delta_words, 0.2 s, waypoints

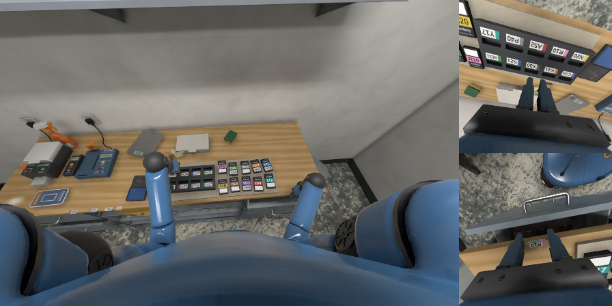R 370 843 253, 0 100 0, -100 0 -7, 47. L -270 686 330, -4 95 29, -99 0 -14, 13. Base. Camera 869, 0 84 54, 100 0 0

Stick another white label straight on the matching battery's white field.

R down 12 near 2 tipaway 0 L right 0 B500500500
